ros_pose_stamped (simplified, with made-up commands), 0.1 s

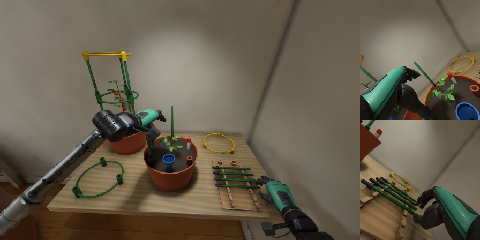R 484 -375 59, 62 -8 -78, 77 -9 63, 20, tips 15 30 124, 24 64 126, 6 64 125, -10 40 66, -21 39 60. L 607 48 286, 42 -20 -89, -81 37 -46, 96, tips 15 9 124, 21 -102 125, 4 -103 125, -13 -103 122, -27 -98 105. Base. Head -4 19. Camera 174 -7 574, 87 -7 -49, -7 -100 1
right_pose: {position: {x: 0.4837, y: -0.3754, z: 0.0594}, orientation: {x: 0.706, y: 0.625, z: 0.219, w: 0.251}}
right_gripper: {position: 0.0196}
right_thumb: {thumb_x: 0.0153, thumb_y: 0.0298, thumb_z: 0.1244}
right_index: {index_x: 0.0236, index_y: 0.0644, index_z: 0.1256}
right_middle: {middle_x: 0.0060, middle_y: 0.0642, middle_z: 0.1250}
right_ring: {ring_x: -0.0100, ring_y: 0.0403, ring_z: 0.0661}
right_little: {little_x: -0.0212, little_y: 0.0387, little_z: 0.0599}
left_pose: {position: {x: 0.6074, y: 0.0479, z: 0.2860}, orientation: {x: -0.526, y: 0.816, z: -0.203, w: 0.128}}
left_gripper: {position: 0.0960}
left_thumb: {thumb_x: 0.0151, thumb_y: 0.0088, thumb_z: 0.1241}
left_index: {index_x: 0.0211, index_y: -0.1024, index_z: 0.1254}
left_middle: {middle_x: 0.0040, middle_y: -0.1026, middle_z: 0.1253}
left_ring: {ring_x: -0.0125, ring_y: -0.1029, ring_z: 0.1216}
left_little: {little_x: -0.0272, little_y: -0.0984, little_z: 0.1053}
base: {forward: 0.0000, left: 0.0000, turn_left: 0.000}
head: {pan: -0.071, tilt: 0.330}

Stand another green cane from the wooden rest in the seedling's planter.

right_pose: {position: {x: 0.4919, y: -0.3760, z: 0.0500}, orientation: {x: 0.706, y: 0.625, z: 0.219, w: 0.251}}
right_gripper: {position: 0.0197}
right_thumb: {thumb_x: 0.0153, thumb_y: 0.0303, thumb_z: 0.1244}
right_index: {index_x: 0.0235, index_y: 0.0642, index_z: 0.1249}
right_middle: {middle_x: 0.0060, middle_y: 0.0638, middle_z: 0.1255}
right_ring: {ring_x: -0.0101, ring_y: 0.0404, ring_z: 0.0654}
right_little: {little_x: -0.0209, little_y: 0.0387, little_z: 0.0600}
left_pose: {position: {x: 0.6073, y: 0.0482, z: 0.2856}, orientation: {x: -0.526, y: 0.816, z: -0.203, w: 0.128}}
left_thumb: {thumb_x: 0.0152, thumb_y: 0.0089, thumb_z: 0.1243}
left_index: {index_x: 0.0211, index_y: -0.1024, index_z: 0.1255}
left_middle: {middle_x: 0.0040, middle_y: -0.1019, middle_z: 0.1258}
left_little: {little_x: -0.0280, little_y: -0.1013, little_z: 0.1038}
base: {forward: -0.0001, left: 0.0000, turn_left: 0.000}
head: {pan: -0.072, tilt: 0.332}
